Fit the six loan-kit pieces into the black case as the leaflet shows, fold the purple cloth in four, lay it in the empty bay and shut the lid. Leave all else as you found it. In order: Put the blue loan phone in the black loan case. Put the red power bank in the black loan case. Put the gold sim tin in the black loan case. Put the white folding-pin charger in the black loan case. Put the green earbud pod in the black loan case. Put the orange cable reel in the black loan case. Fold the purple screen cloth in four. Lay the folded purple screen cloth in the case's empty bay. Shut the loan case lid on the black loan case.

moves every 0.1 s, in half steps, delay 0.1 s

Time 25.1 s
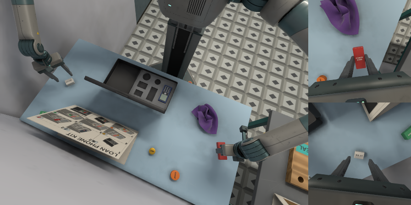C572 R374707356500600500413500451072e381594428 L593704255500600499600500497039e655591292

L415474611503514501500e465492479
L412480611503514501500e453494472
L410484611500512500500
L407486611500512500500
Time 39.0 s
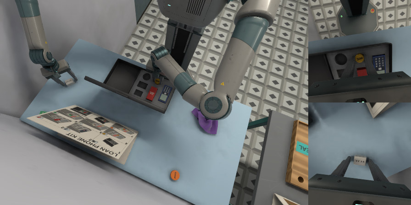C572 R376720355501600500412500453072e382599422 L513717356501600500591499459033e563631290

R503498501500500500460
R503498501500500500490
R501498502500500500490
R501498502500500500490
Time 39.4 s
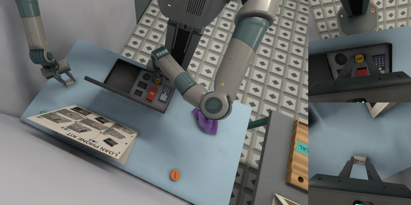C572 R376720355500600500412500453045e382599422 L513717356500600500591500459046e563631290

hold
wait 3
R503474501500498500500 L501480502e493482495
R504450503500494500500 L503456501
R516426505500482500500 L508424494500500500500
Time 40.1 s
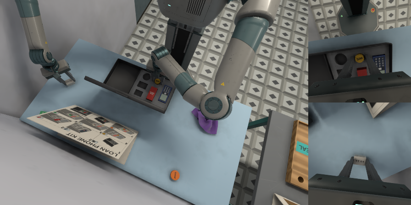C572 R376719355500600500412500453045e382598423 L513716356500600500591500459046e562629290

R534420510500468500500 L520406481
R554424515500456500500 L541410457
R571436516500450500500 L563428433
R580448518500448500500e499480521 L578448414
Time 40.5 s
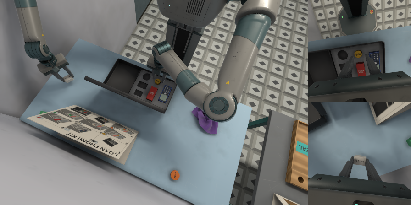C572 R381707357500600499421500438045e381594430 L516703352500600500591500459046e568618284

R589458518500448500500 L585464406
R591464517502450499500 L587480406
R595468516502450499500 L584494409
R596474513502450499500 L567510429
